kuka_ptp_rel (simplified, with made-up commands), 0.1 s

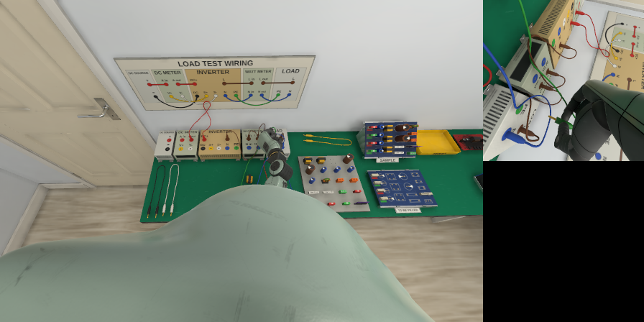R joints 7 -4 102 46 -37 -124, 664 3 154, 87 -30 -38, 33 94 1, 0, tips 22 43 128, 25 66 130, 8 54 76, -14 52 67. Torso joints 741. Base. Head 15 61. Camera 93 17 903, 46 12 -88, 26 -97 0

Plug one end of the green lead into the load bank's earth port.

PTP_REL {A1 0.17, A2 0.09, A3 -1.58, A4 3.10, A5 1.21, A6 -4.16}
